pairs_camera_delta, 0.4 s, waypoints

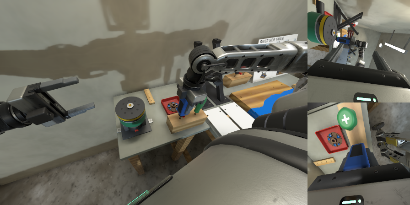R 132 20 443, 0 67 75, 30 71 -63, 42. L -210 -22 302, 88 -35 32, 0 -67 -74, 90. Base. Head -30 48. Camera 498, 0 -67 -74

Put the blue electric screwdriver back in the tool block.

R: position x=+0 y=-1 z=-1 rotation rx=+0.0 ry=+0.4 rz=-0.3 grip=+28 | L: position x=+0 y=+0 z=+0 rotation rx=+0.0 ry=+0.1 rz=+0.0 | base forward=+0 left=+0 turn_left=+0.0
